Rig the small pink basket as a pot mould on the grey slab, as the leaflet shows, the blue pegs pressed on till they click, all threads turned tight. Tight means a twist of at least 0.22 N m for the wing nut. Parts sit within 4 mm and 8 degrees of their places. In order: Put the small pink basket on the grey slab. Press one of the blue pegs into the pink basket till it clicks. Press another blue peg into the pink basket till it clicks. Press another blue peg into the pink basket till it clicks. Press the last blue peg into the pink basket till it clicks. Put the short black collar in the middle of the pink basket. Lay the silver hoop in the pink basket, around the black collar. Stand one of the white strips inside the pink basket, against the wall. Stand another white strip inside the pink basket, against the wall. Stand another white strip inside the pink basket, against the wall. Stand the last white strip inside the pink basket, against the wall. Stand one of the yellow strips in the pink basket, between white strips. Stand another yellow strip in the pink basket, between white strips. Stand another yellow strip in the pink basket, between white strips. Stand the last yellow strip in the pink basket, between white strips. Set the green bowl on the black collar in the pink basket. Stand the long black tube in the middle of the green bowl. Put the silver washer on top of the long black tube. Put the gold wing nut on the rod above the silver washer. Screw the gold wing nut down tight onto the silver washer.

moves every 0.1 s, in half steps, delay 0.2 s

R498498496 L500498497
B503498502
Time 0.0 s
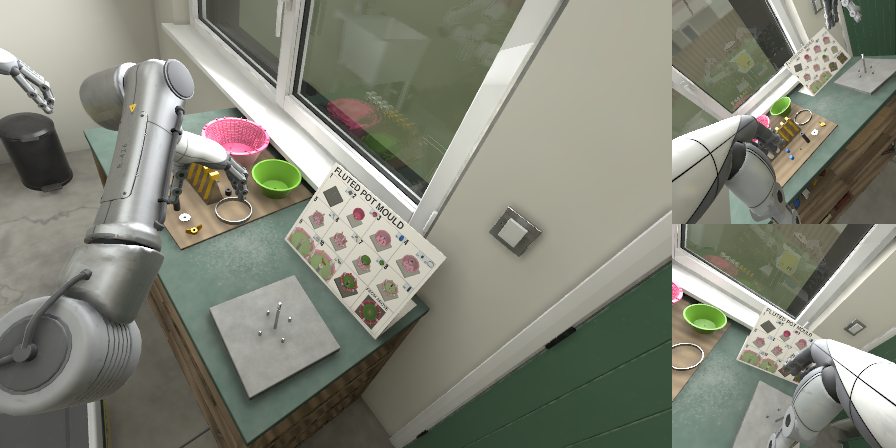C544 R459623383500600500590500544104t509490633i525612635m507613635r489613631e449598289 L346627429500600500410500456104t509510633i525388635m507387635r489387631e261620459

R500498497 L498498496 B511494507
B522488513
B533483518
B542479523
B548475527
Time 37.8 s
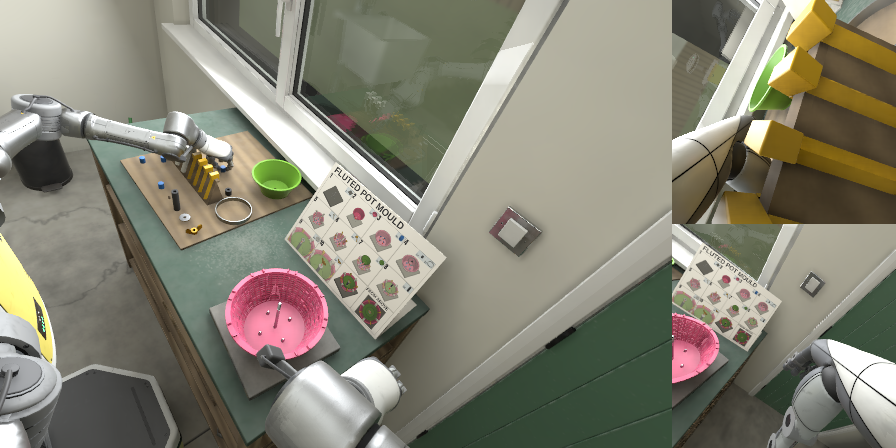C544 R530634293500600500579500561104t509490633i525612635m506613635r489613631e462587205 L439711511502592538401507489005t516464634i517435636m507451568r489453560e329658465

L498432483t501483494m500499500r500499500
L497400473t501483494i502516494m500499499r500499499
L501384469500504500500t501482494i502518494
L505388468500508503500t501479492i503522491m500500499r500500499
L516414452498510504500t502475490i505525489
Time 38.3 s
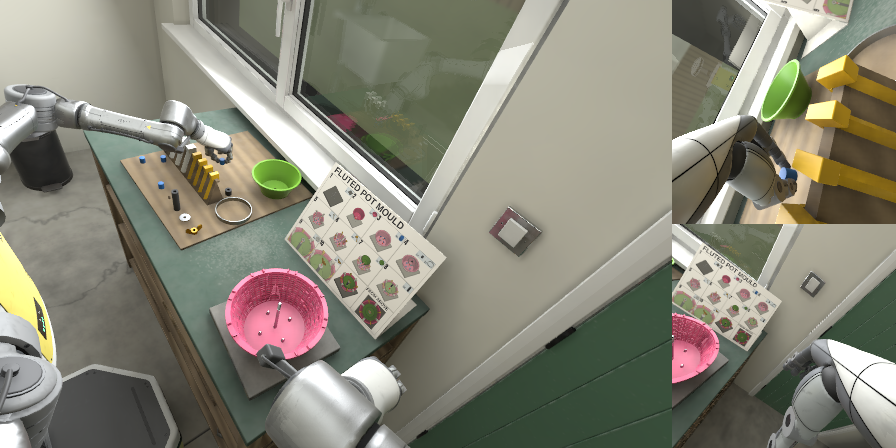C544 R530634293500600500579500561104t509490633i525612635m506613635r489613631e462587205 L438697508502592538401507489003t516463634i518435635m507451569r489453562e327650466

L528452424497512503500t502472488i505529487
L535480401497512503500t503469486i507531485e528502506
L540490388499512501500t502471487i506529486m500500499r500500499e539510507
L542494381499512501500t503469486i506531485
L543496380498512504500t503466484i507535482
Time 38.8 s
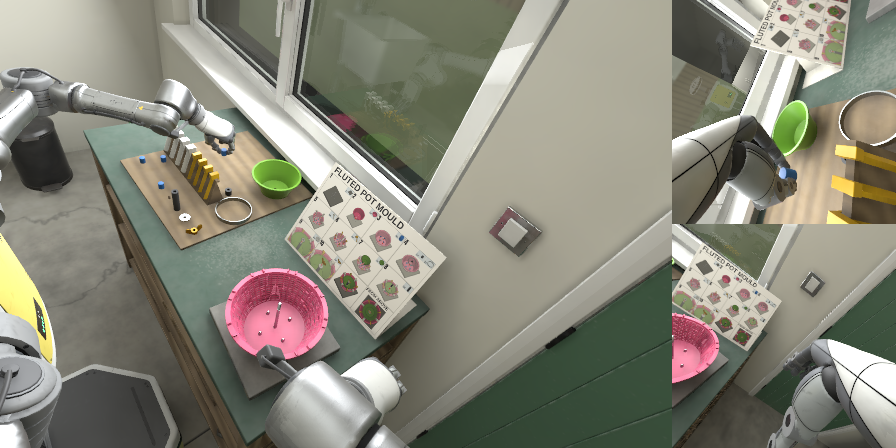C544 R530634293500600500579500561104t509490633i525612635m506613635r489613631e462587205 L444679491504593538400505499002t517462633i517436635m507451568r489453561e330642468

L544496378498512504500t503466484
L543496380497512503500t503466484
L540496379499512501500t503466484
L542494381500512503500t503466483
L542494381498512504500t503466483
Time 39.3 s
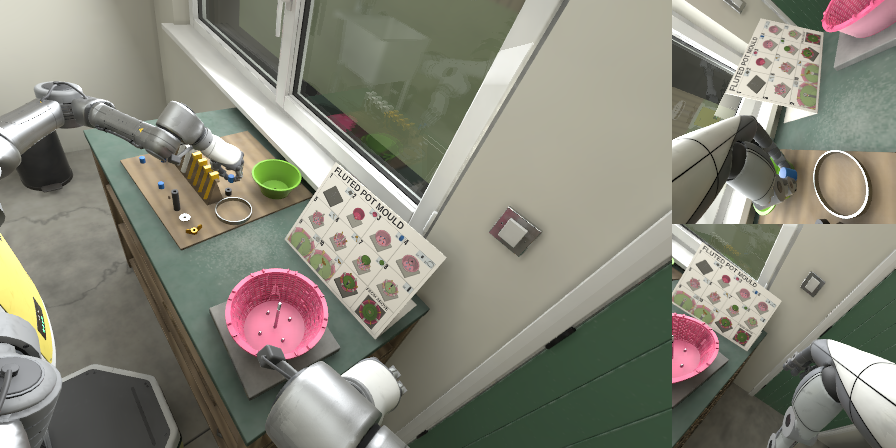C544 R530634293500600500579500561104t509490633i525612635m506613635r489613631e462587205 L457678458506593536400502510002t517462634i517436635m507451567r489453560e347648470

L543496380497512503500t503466484
L542496381499512501500t503467484
L540494382500512503500t503467484
L540494382500512503500t503466484
L542494381499512501500t503466484
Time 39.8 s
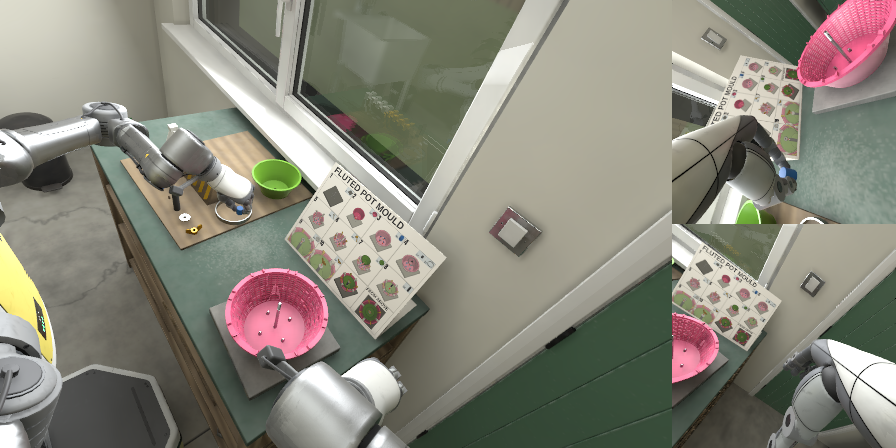C544 R530634293500600500579500561104t509490633i525612635m506613635r489613631e462587205 L469677425507593535402500521002t517462633i517436635m507451567r489453560e375654465

L542494381499512501500t503466484
L542496381499512501500t503467484e604490441
L540496382499510501500t501474489i505528487e600488434
L540494382499512501500t501480492i504522491e594492425
L540494382499512501500t501476491i504525489
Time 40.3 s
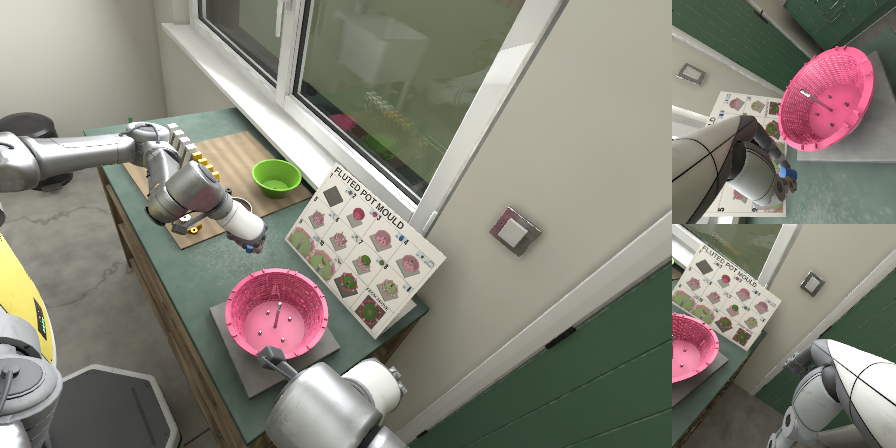C544 R530634293500600500579500561104t509490633i525612635m506613635r489613631e462587205 L481676392509594534405497531002t517462633i517436635m507451567r489453560e405655452

L539496384499512501500t501480493i503522491
L533516400499512501500t501476491i501525489
L523544429500512500500t502473488i500529486
L513570458500510500500t503469486i504532484
L503584486t504466483i506535482
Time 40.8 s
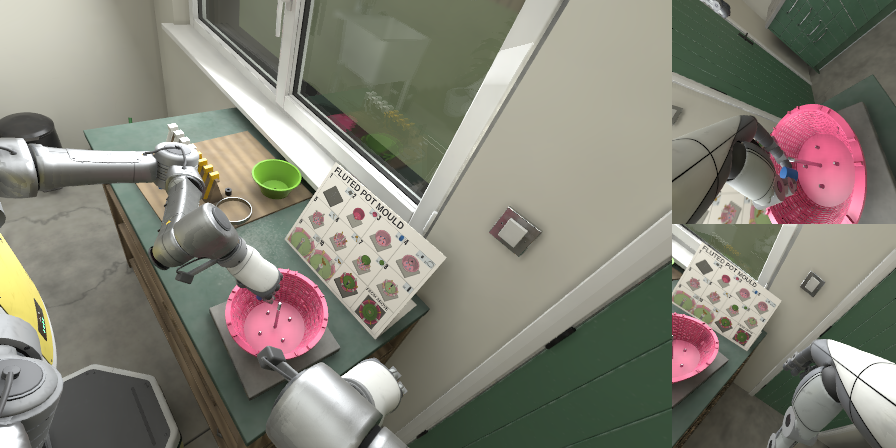C544 R530634293500600500579500561104t509490633i525612635m506613635r489613631e462587205 L493677360509594534409494541003t516462634i519436635m507451567r489453560e427653430

L499582501499502499500t503466484
L497568503t504466484
L497546503t503470486i506531484
L496528501t502478491i504524490
L496514501t501486495i503516494m500499499r500499499
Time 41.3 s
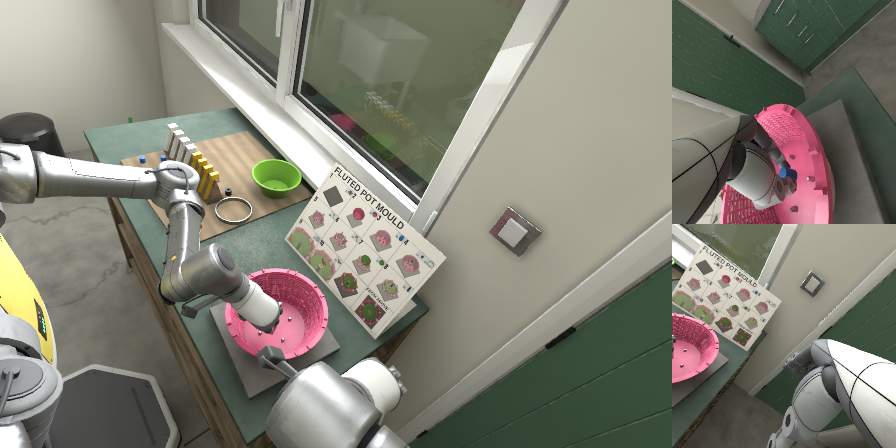C544 R530634293500600500579500561104t509490633i525612635m506613635r489613631e462587205 L495697355510594534411493545002t517462634i517436635m507451567r489453560e426664426

L499504501t501485495
Lt501485495m500500501r499500500
Lt501484495r500501501
Lt501484495
Lt501484495
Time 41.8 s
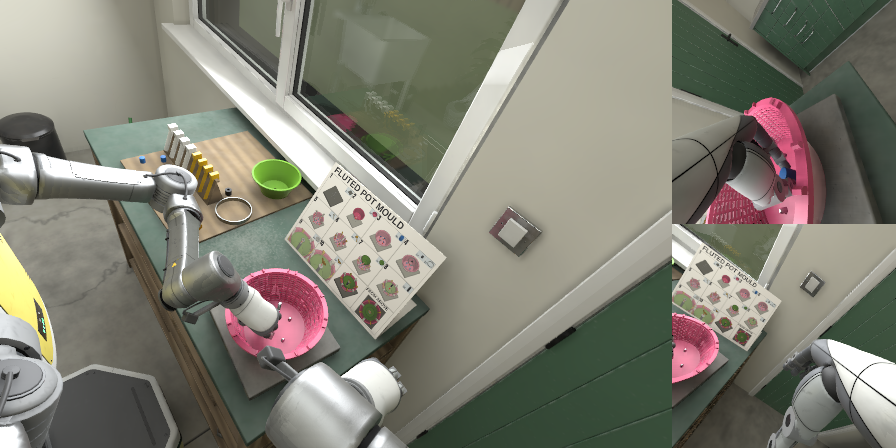C544 R530634293500600500579500561104t509490633i525612635m506613635r489613631e462587205 L495701355510594533411494545004t516463634i518436635m507451567r489453559e425667426

Lt501484494
L496498501t501484494
Lt501484494
L496498501t501484495
Lt501484495
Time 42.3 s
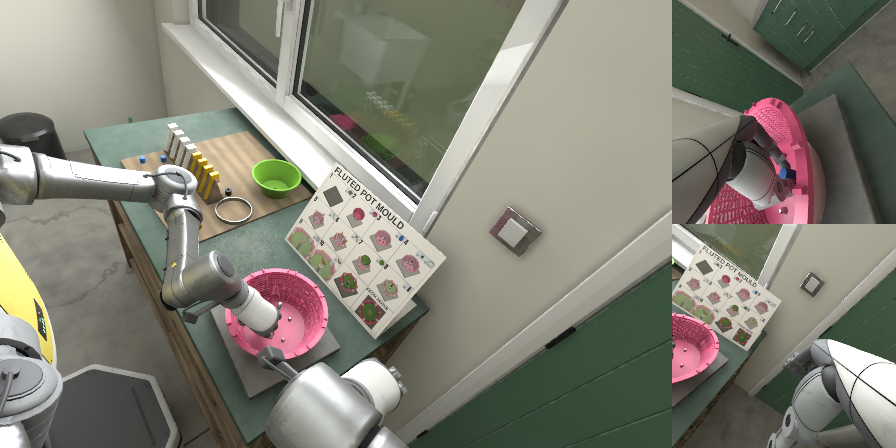C544 R530634293500600500579500561104t509490633i525612635m506613635r489613631e462587205 L495701355510594533411494545003t516463634i518436635m507451568r489454560e424667426

Lt501484495
L497498500500504500500t502484495
L496500501499514496500t502484495
L494502503499524490500t502484495
L493504504497532489500t502482494i502518493
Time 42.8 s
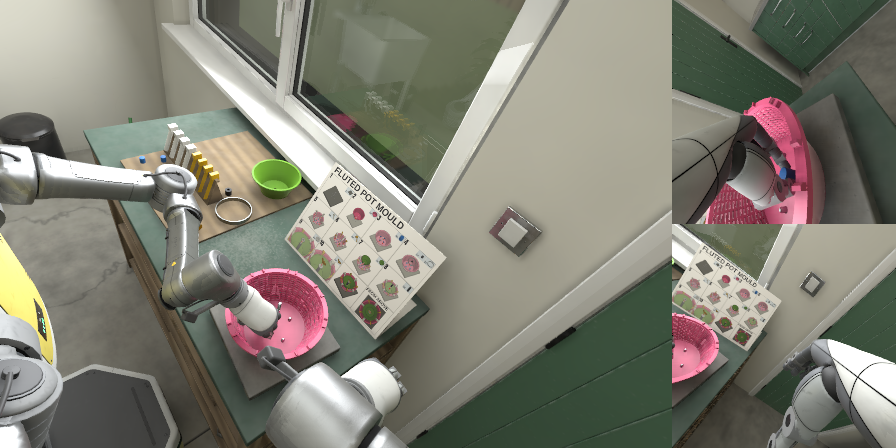C544 R530634293500600500579500561104t509490633i525612635m506613635r489613631e462587205 L494701355512594533412494547003t516463634i518436635m507451568r489454560e424667426

L493504504497534489500t502482494e472496537
L494504503499522493500t502478492i503521491
L497504503t503475490i505525490
L497508500t502477491i504522491
L497514500t502484495i503516495m500500499
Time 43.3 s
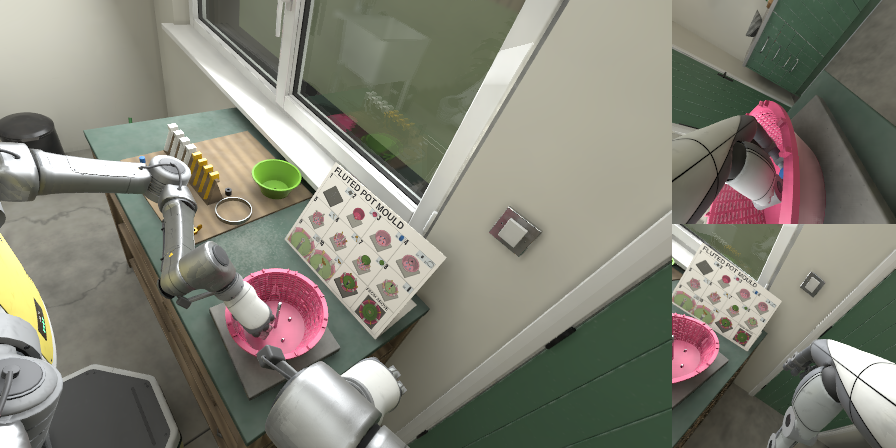C544 R530634293500600500579500561104t509490633i525612635m506613635r489613631e462587205 L494703356526592528426501567003t516463634i517436635m507451568r489454560e418667434

L497518500t501485495i503516494
L497518500t501485495
L497518500t502481493i504521492
L499518501t502478491i504524490m500500501
Lt503474489i504527488
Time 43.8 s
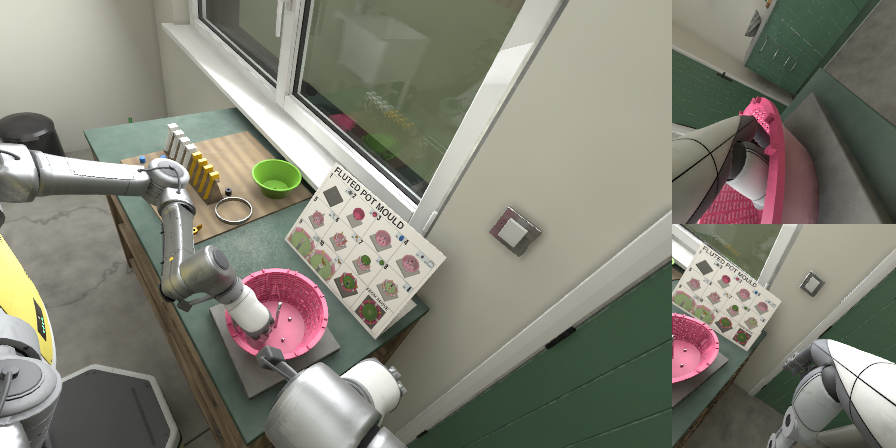C544 R530634293500600500579500561104t509490633i525612635m506613635r489613631e462587205 L494706355527592527425502567003t516462634i517435635m507451567r489454560e417669434

Lt503470487i504529486
L497504503t504467485i507532484
L497500503t504466483i506534482
L499500501500500500500t504466484
Lt504466484
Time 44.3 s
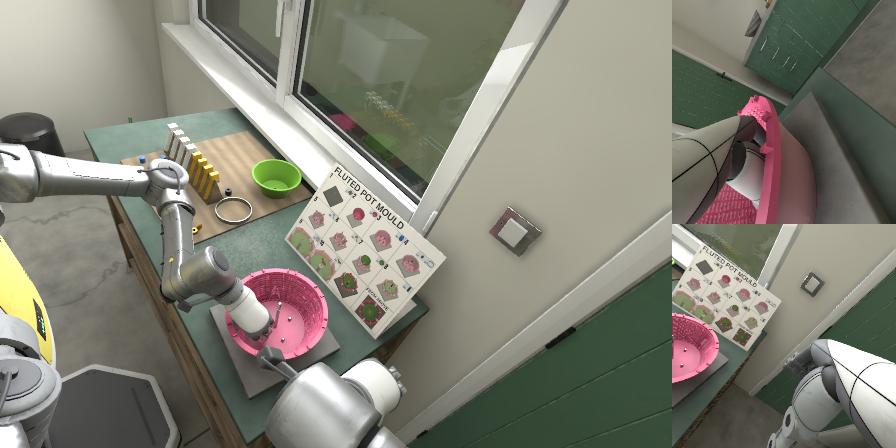C544 R530634293500600500579500561104t509490633i525612635m506613635r489613631e462587205 L494707355527592527426502567002t517462633i517436635m507451568r489454560e417670434

Lt504466484
Lt504466483
L497500500t504466483
L497496500t504466483
L497492500t504466484
L497488500t503470487i505531485
L497488500t502478491i504524490m500500499r500499499
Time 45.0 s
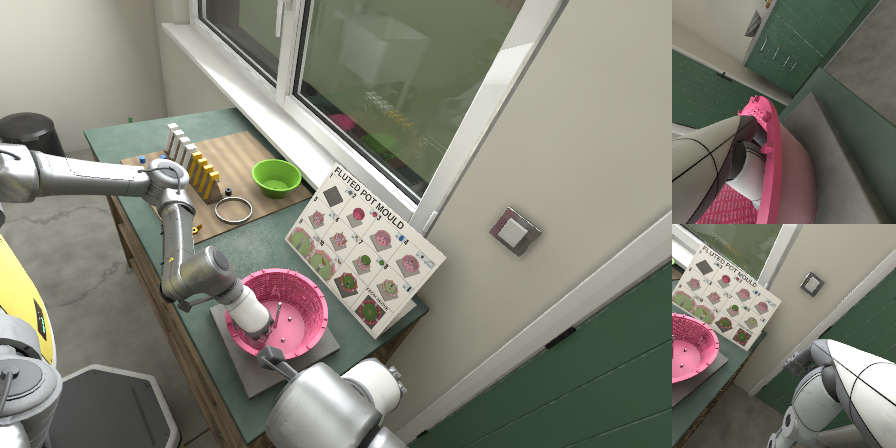C544 R530634293500600500579500561104t509490633i525612635m506613635r489613631e462587205 L494707355527592527425502567002t517462633i518436635m507451568r489454560e417669434

L497486500t501484494i502518493
L499488501t501485495i502516494
L499488501t502485495r500500501
L497488500t502484495
L497488500t502484495m500500501
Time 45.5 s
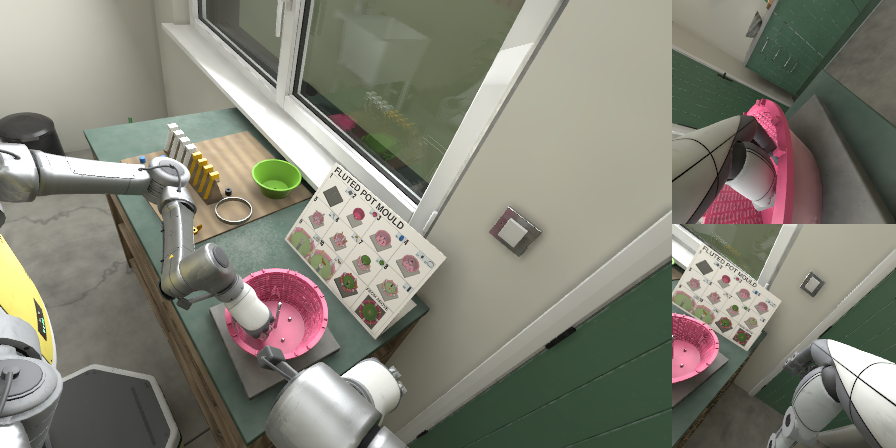C544 R530634293500600500579500561104t509490633i525612635m506613635r489613631e462587205 L494704355527592527426502567003t516463633i517436635m507451567r489453559e418668434

L496488501t502484495
L497488503t502484495
L499488501t502484495
L497490500t502484495
L497490500t502484495
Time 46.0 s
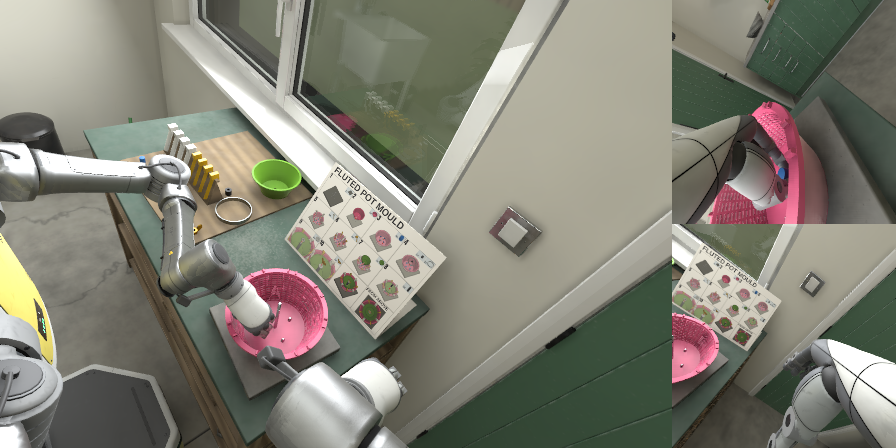C544 R530634293500600500579500561104t509490633i525612635m506613635r489613631e462587205 L494701356527592527425502567003t516463634i517436635m507451568r489453560e418666434

Lt502484494
Lt502484494
Lt502484494
Lt501484495
L497500500500502500500t501484495
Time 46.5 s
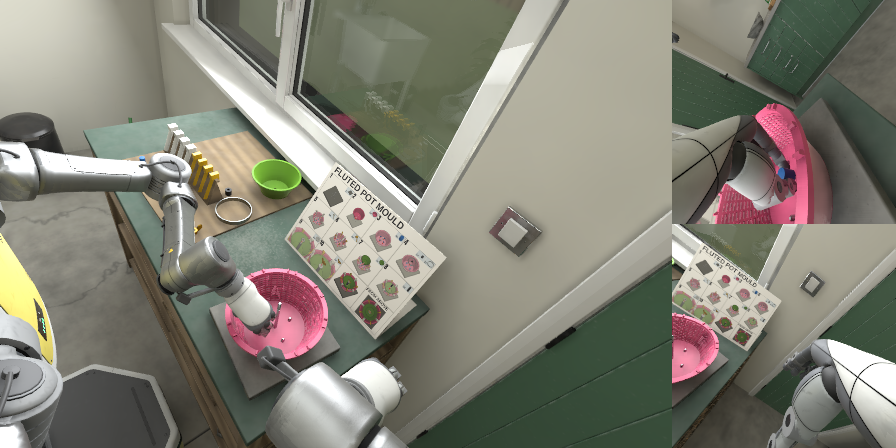C544 R530634293500600500579500561104t509490633i525612635m506613635r489613631e462587205 L494699356527592527425502567003t516463634i517436635m507451568r489453560e419665435

L496504498500510500500t501484495
L494508500499520499500t501484495
L494512503497526497500t501484495
L494514503499526499500t501482494i503517494
L496514501499518499500t502478492i504521492
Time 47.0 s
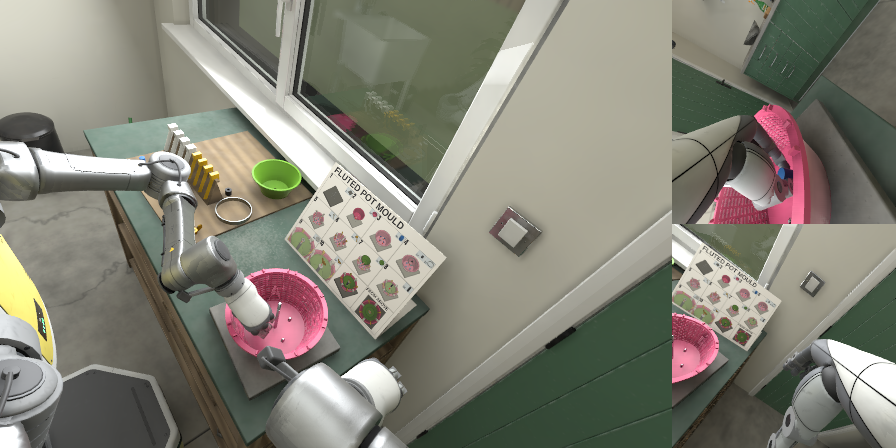C544 R530634293500600500579500561104t509490633i525612635m506613635r489613631e462587205 L494701355529592525431502572003t516463634i517436635m507451568r489453560e417665436

L497510500497510500500t502475490i504525490
L497510500t501483494i502517493m500500499
L499510501500502500500t501485495i498516494
L499512501t501485495
L499514501t502480493i502519492m500500501
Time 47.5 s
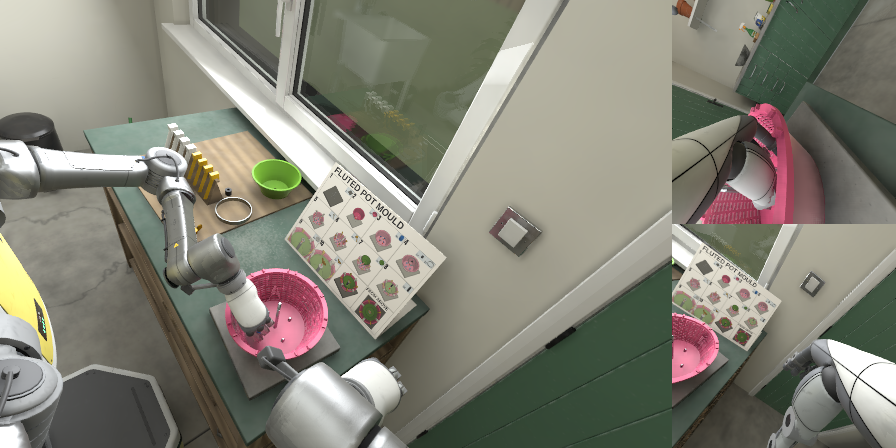C544 R530634293500600500579500561104t509490633i525612635m506613635r489613631e462587205 L494704355533593519442504582002t517462634i525437636m507451568r489453560e415665439

L497514500t502482494i503518493
L497516500t503479492i504521491
L497518500t503475490i504524490
L496520501t503471488i505527488
Lt504469486i504531485
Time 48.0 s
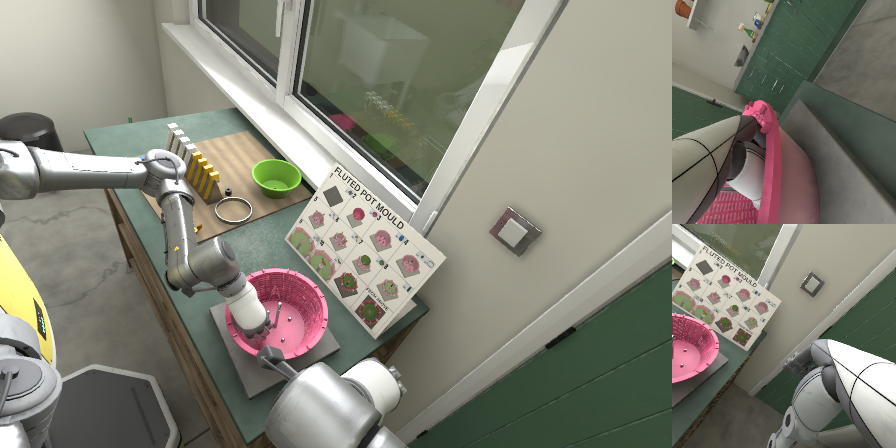C544 R530634293500600500579500561104t509490633i525612635m506613635r489613631e462587205 L494707355533592519443504582003t516463634i517436635m507451568r489453560e414666439

L494522500t504465483i502534482
Lt504466484i505534482
Lt504466484
Lt504466484
Lt504466484
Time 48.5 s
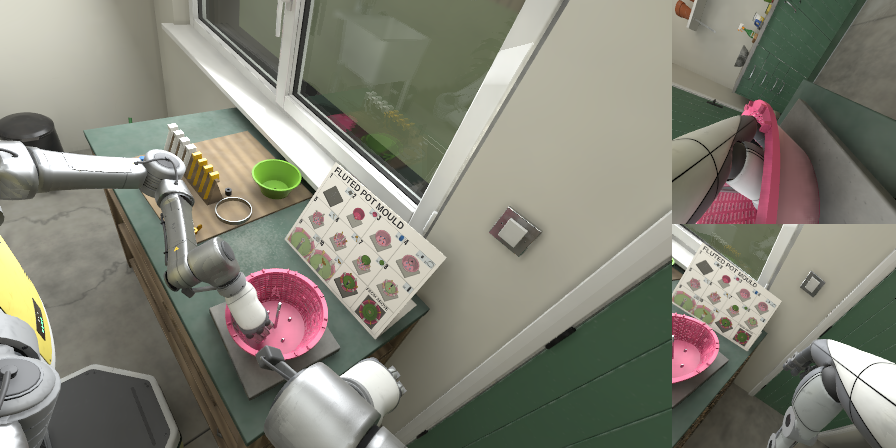C544 R530634293500600500579500561104t509490633i525612635m506613635r489613631e462587205 L494707355534592519443504582002t517462633i518436635m507451568r489453560e414666439

Lt504466484
L497514500t504466484
L497508500t504466484
L497502500t504466484
L497496500t504466484
L497486500t504466483
L497476500t504466483
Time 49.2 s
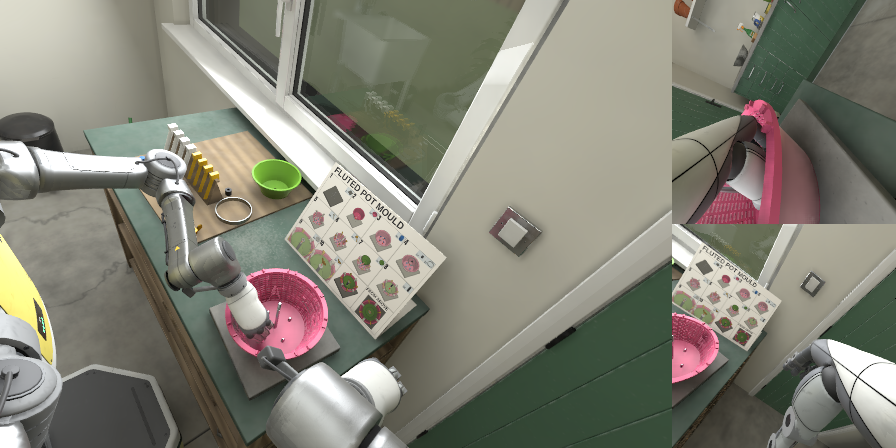C544 R530634293500600500579500561104t509490633i525612635m506613635r489613631e462587205 L494707355533592519443503582002t517462633i518436635m507451568r489453560e414666439

L496470498t503473489i505527488m500500499
L497470500t502481493i503520492r500500499
L499474501t501485495i503516494
L497482500t501485495e507480502
L497490500t501485495
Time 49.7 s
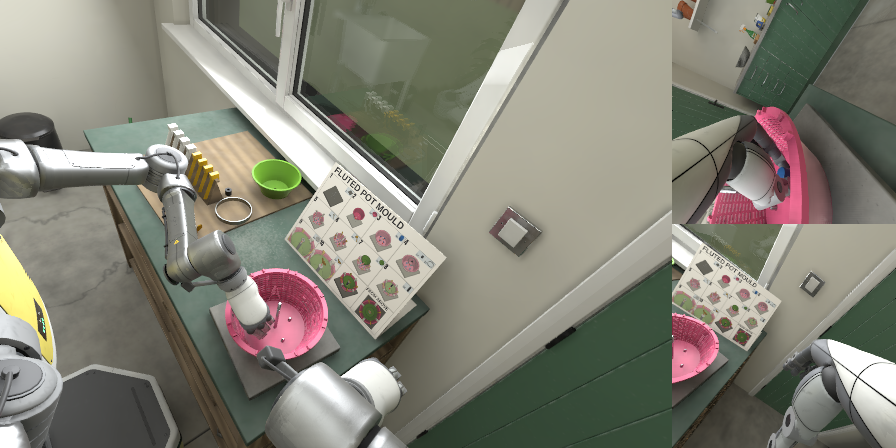C544 R530634293500600500579500561104t509490633i525612635m506613635r489613631e462587205 L494701355533592519443503582003t516462634i517436635m507451567r489453560e415663439

Lt501484494r500500501
Lt501484494
Lt501484494m500500501
L494494500t501484495
L492476497t501484495
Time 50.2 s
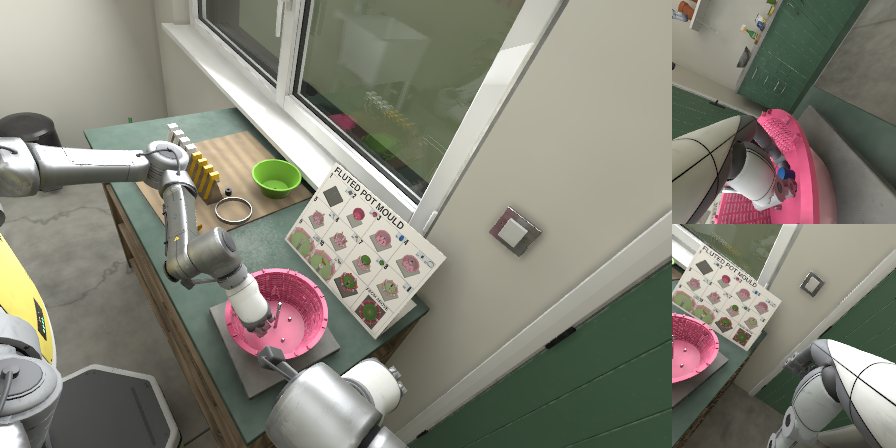C544 R530634293500600500579500561104t509490633i525612635m506613635r489613631e462587205 L494699355533592519443503582003t516463634i517436635m507451567r489453560e416660440

L485452495500498500500t501484495
L479424501500494500500t501484495
L473412518499490501500t501483495
L473434559500486503500t502480493i503519493
L473462600500484503500t502476491i504523491
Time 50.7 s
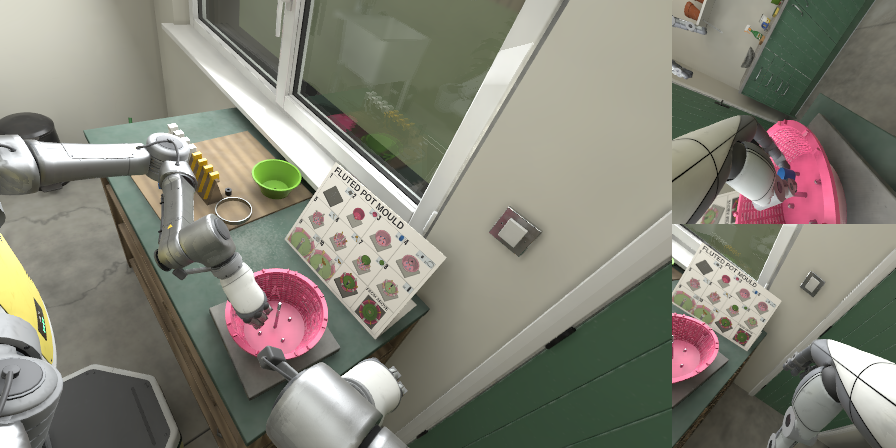C544 R530634293500600500579500561104t509490633i525612635m506613635r489613631e462587205 L491687355532593520440504580003t516463634i517436635m507451568r489453560e417654441

L473474619499482501500t503473488i505526488
L472478622499480501500t503470487i504530486
L472480622500480503500t504467484i505533483
L474484618500482503500t504465483i507534482
L477498607500482503500t504465483
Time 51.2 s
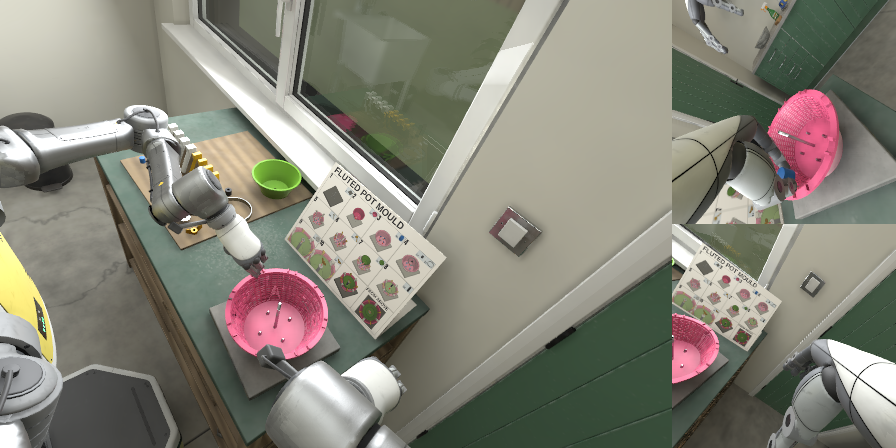C544 R530634293500600500579500561104t509490633i525612635m506613635r489613631e462587205 L484677383527593523428504569003t516462634i518436635m507451568r489453560e401646456

L481520587500482503500t503469486i506531485
L489560552501484501500t502474489i505526488m500500499
L495594521501486501500t501482494i503518493r500500499
L498600504t501483494
L497588500t502479492i504521491e489556488
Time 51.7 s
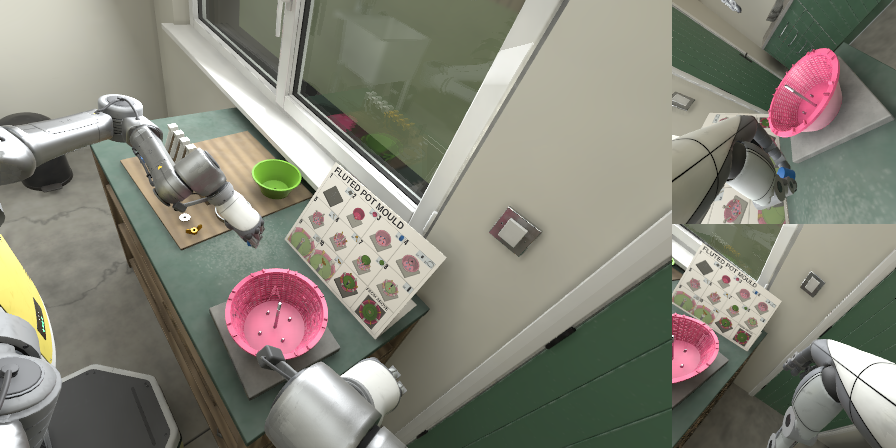C544 R530634293500600500579500561104t509490633i525612635m506613635r489613631e462587205 L479685406522594527418503557003t516462634i517436635m507451567r489453560e383646465

L496570498t502474489i504524489
L496554498t502477491i504522491
L497536500t501484495i498515494
L497522500t501485495i493515494
Lt502484495r500500501
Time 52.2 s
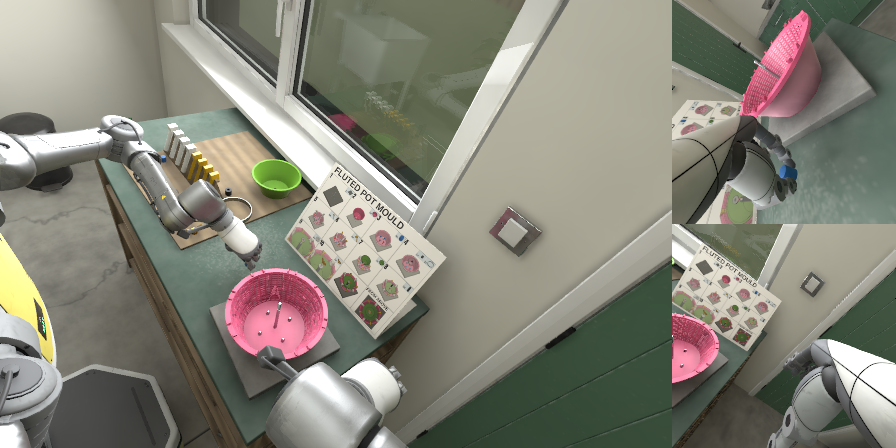C544 R530634293500600500579500561104t509490633i525612635m506613635r489613631e462587205 L479705406520594527417502555002t517462634i524436635m507451567r489453559e380661462

Lt502484494i502515494
L497500500
L497500500
hold
hold
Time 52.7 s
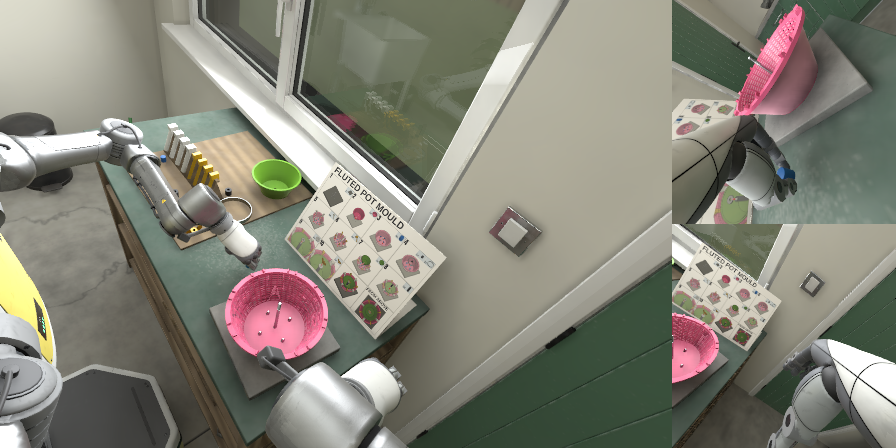C544 R530634293500600500579500561104t509490633i525612635m506613635r489613631e462587205 L479707406521594528417502556003t516463634i517436635m507451567r489453560e379664461

L497504500499500499500
L497514500
L497520500499500499500t502484495i503516495m500500501
L499524499
L497522500500500497500t502484495
L497514500t501484495
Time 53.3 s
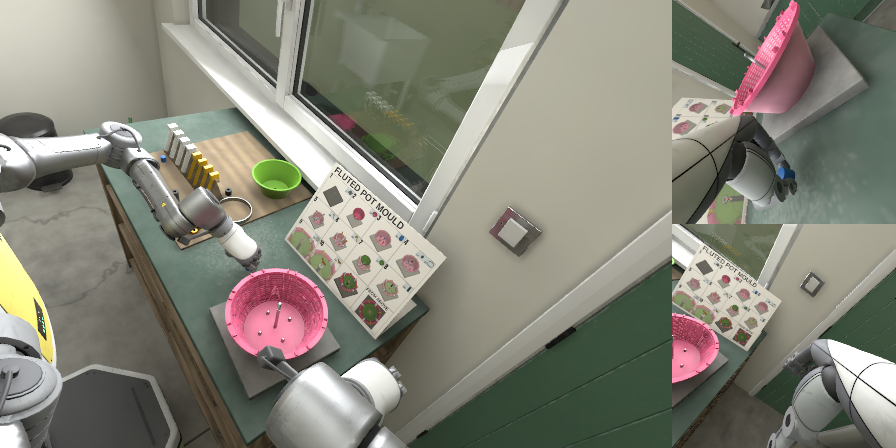C544 R530634293500600500579500561104t509490633i525612635m506613635r489613631e462587205 L479711406521594527417503555003t516463634i517435635m507451567r489453560e378666460

L497506500499500499500t502484495
Lt502482494i502518493
Lt502478492i503521491
Lt503475490i504525489
L497498500t504470487i506529486
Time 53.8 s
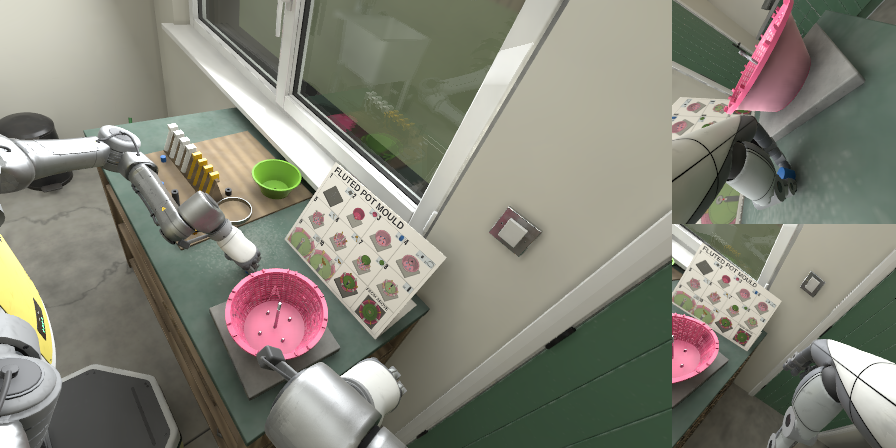C544 R530634293500600500579500561104t509490633i525612635m506613635r489613631e462587205 L479713405523594526417504556003t516463634i517436635m507451568r489453560e377669459

Lt504469486
Lt504470487i504529486
Lt504470487
Lt504470487
Lt502483494i503517494
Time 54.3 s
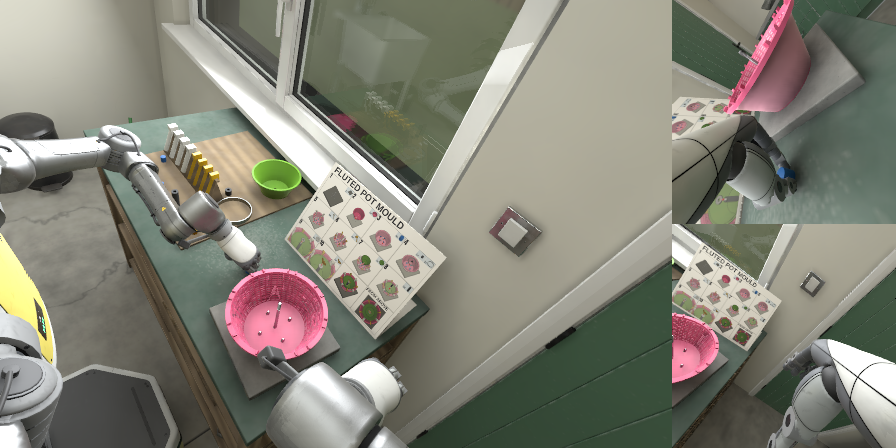C544 R530634293500600500579500561104t509490633i525612635m506613635r489613631e462587205 L479713405522594526417504556002t516462634i517436635m508451568r489453560e377669460

Lt500498500i500502500
Lt500501500i500499500
hold
L499500501t500501499i500500499
Li500500499
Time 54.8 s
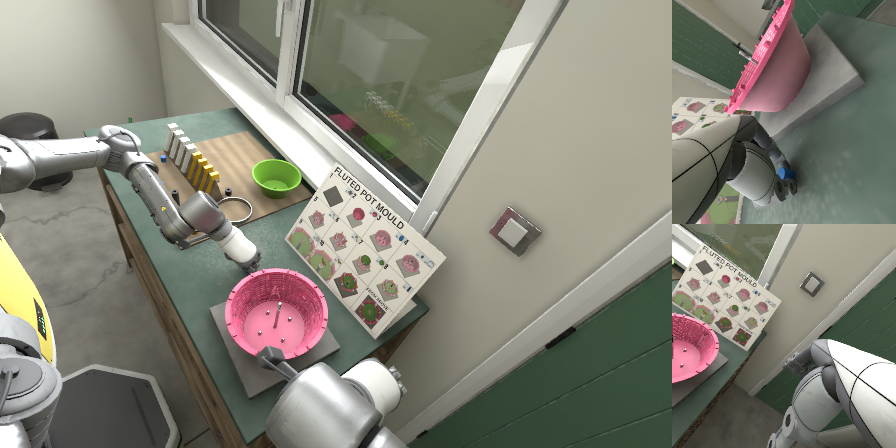C544 R530634293500600500579500561104t509490633i525612635m506613635r489613631e462587205 L479713405522594526417504555005t516464634i517434636m507451568r489453560e377669460

Lt499504500i499496500
Lt499507500i499493500m500502504r500502504
Lt499508500i499494500m500501504r500501505
Lt499507501i500498500m499501508r500501506
L497492500499500501500t499503501m499500505r500501506
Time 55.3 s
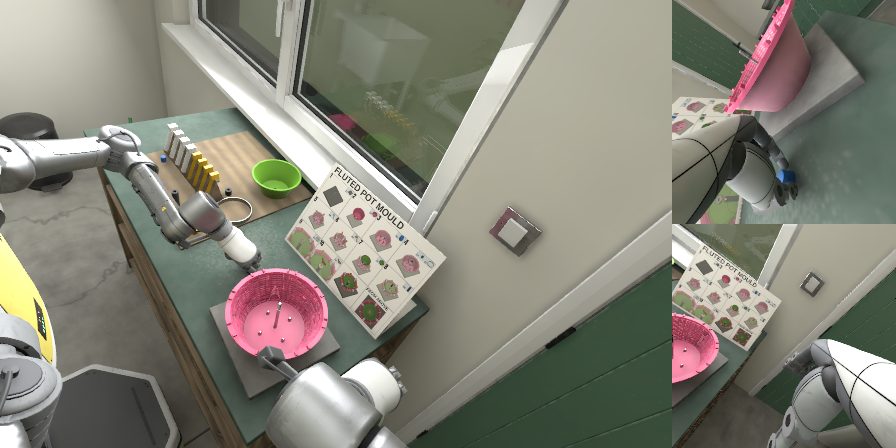C544 R530634293500600500579500561104t509490633i525612635m506613635r489613631e462587205 L479713405522594526417504555012t515469633i516429635m508453570r489454562e377669459

L497480500496500504500t500500501
L500470503485500514500t500496500i500503500m500500505r500502504
L504464507470500526500t501498500i499500500m500500502
L505462509465500530500m500500502
L504468507472502523500i500499500m500500502
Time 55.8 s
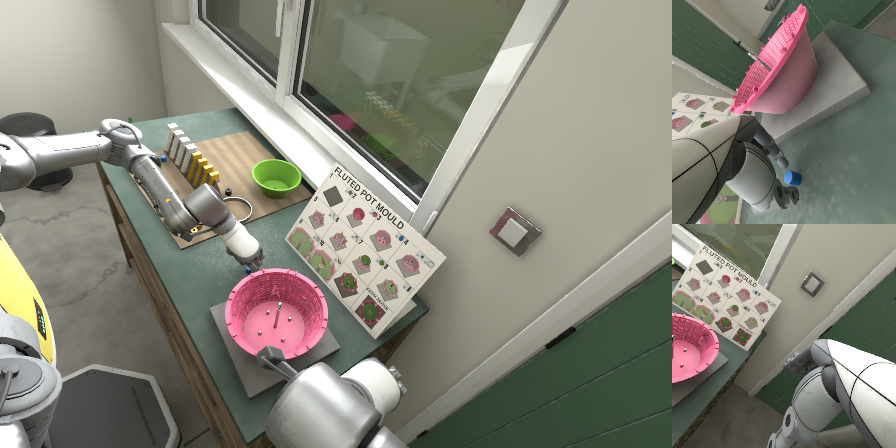C544 R530634293500600500579500561104t509490633i525612635m506613635r489613631e462587205 L479709405515597518417502555014t515471634i517428635m507453578r489456570e379664461

L503478503481502515500m500500502
L500490500490500507500
L497496500
hold
hold
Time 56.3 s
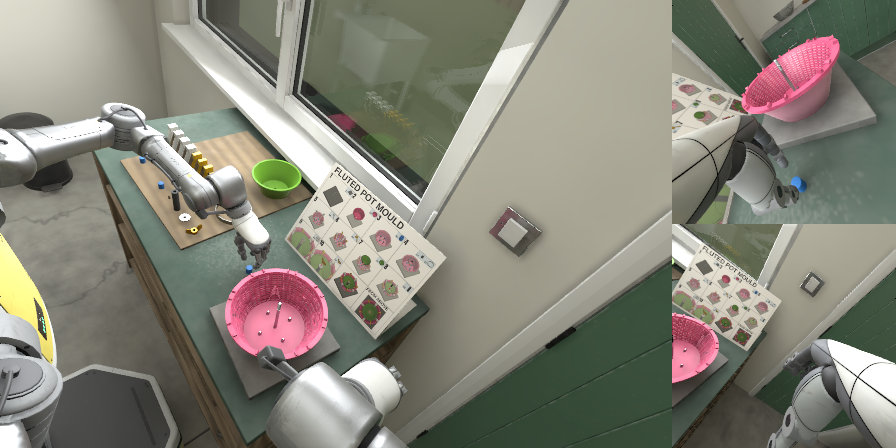C544 R530634293500600500579500561104t509490633i525612635m506613635r489613631e462587205 L480704406499600500417500556015t515471634i516427635m507453580r489457571e383652464

L499512501
L499526501500500497500t500499500
L497532503i500501500
L496532501
L497524500
L499514501
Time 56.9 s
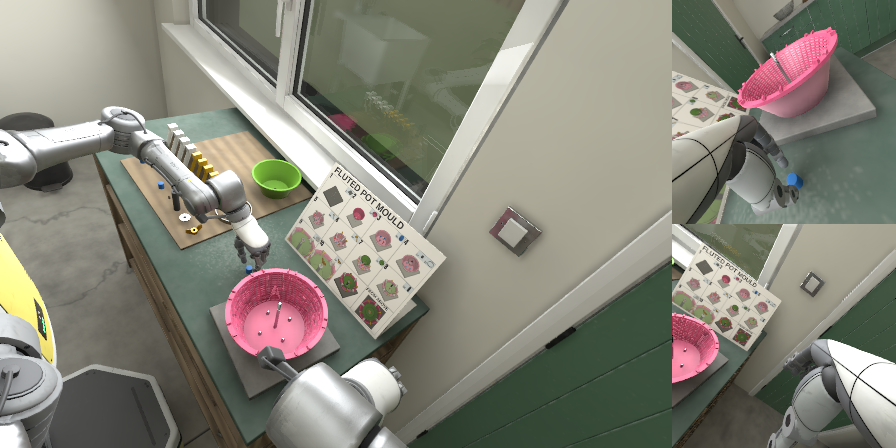C544 R530634293500600500579500561104t509490633i525612635m506613635r489613631e462587205 L480709406500600500417500556014t515471634i517427635m507453580r489457571e382655463

L499506501
L497502500
hold
L497498500t500498500i499502500
Lt501495500i500505500
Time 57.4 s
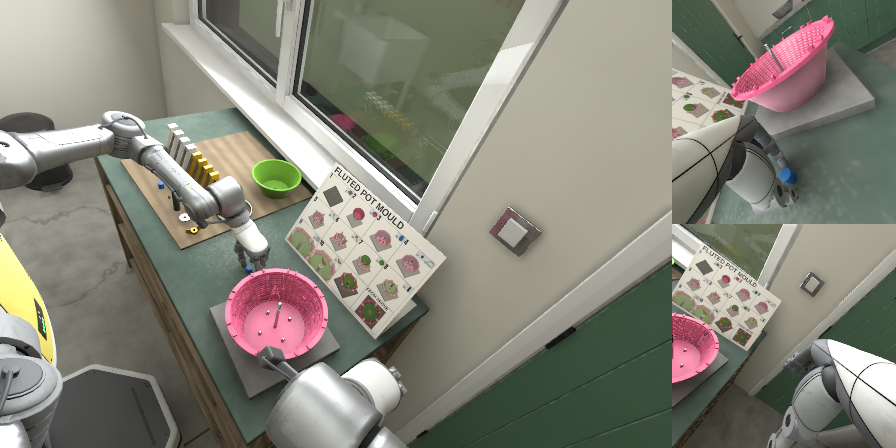C544 R530634293500600500579500561104t509490633i525612635m506613635r489613631e462587205 L480713406500600500417500556013t515470634i517428635m507453580r489457571e382658462

hold
Lt501495500i501506500
Lt501496500i501505500
Lt501496500i501505500
Lt500497499i500503499
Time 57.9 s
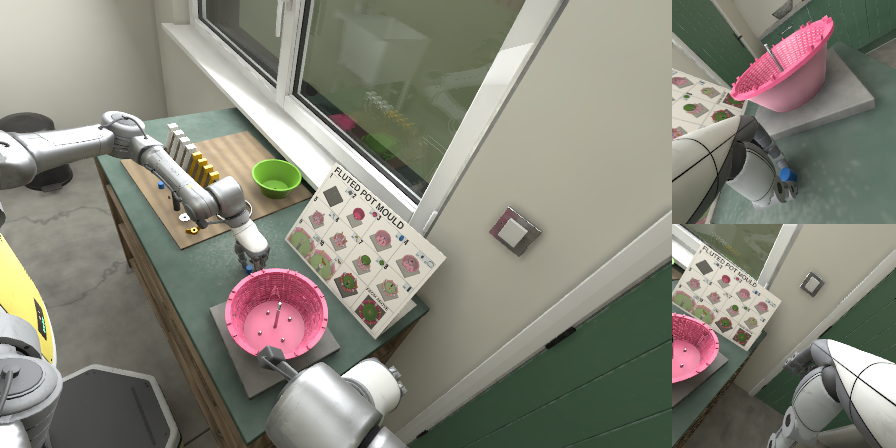C544 R530634293500600500579500561104t509490633i525612635m506613635r489613631e462587205 L480713406500600500417500556006t516465634i517433636m507453580r489457571e382658462

Lt501493497i501508497m500500498r500500498
Lt501488496i502512496m500500496r500500497
Lt501488496i502512496r500500497
Lt501488496m500500497r500500497
Lt501488496m500500497r500500497
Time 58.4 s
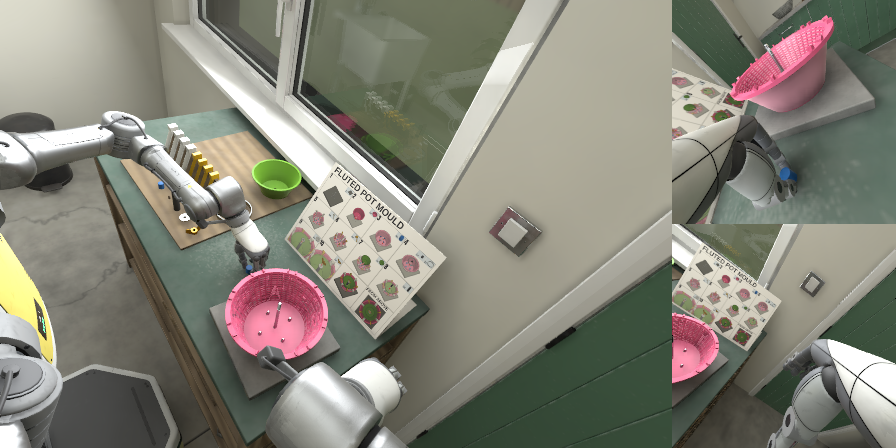C544 R530634293500600500579500561104t509490633i525612635m506613635r489613631e462587205 L480713406500600500417500556003t516464634i517436635m507453578r489457569e382658462

Lt501488497i501512496m500500497r500500497
Lt501488497m500500497r500499497
Lt501488497m500500497r500499497
L497496500t502484495i503515495m500500497r500499497
L497480500t503473489i505526488r500499498
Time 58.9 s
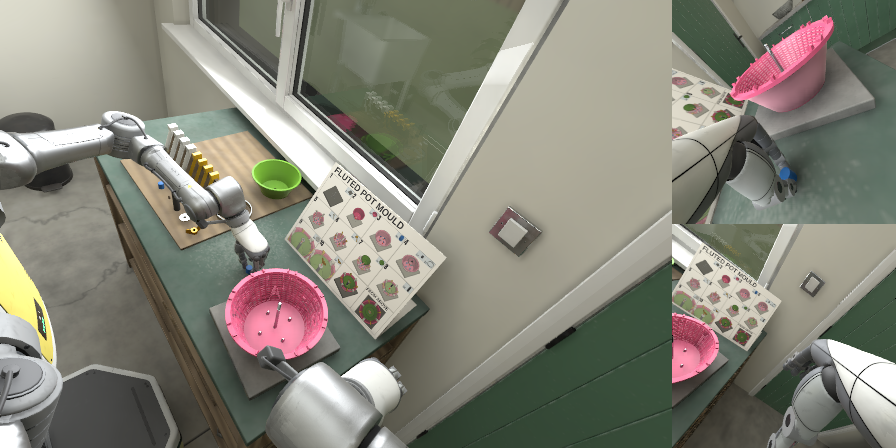C544 R530634293500600500579500561104t509490633i525612635m506613635r489613631e462587205 L480713406500600500417500556003t516463634i517436635m507453573r489456565e382658462

L497458500t504465483i507534482m500499498r500499499
L497426500t504465483m500499498r500498499
L499398499t504465484i507535482m500499498
L502388496501504501500t504466484r500499499
L506390489500508503500t504465483
